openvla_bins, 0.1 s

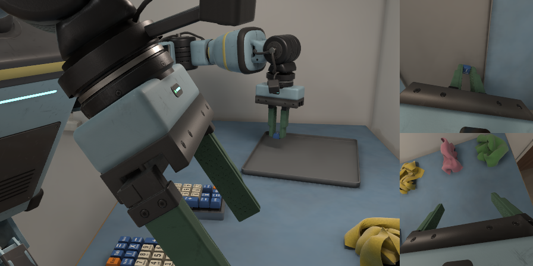R 25 73 294, 55 82 15, -15 28 -95, 110. L 197 -2 1110, 0 96 28, -84 -16 53, 17. Base. Camera 363, 1 -96 -28

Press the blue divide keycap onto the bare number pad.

128 128 128 128 128 128 255 122 126 116 128 111 123 27 128 128 128
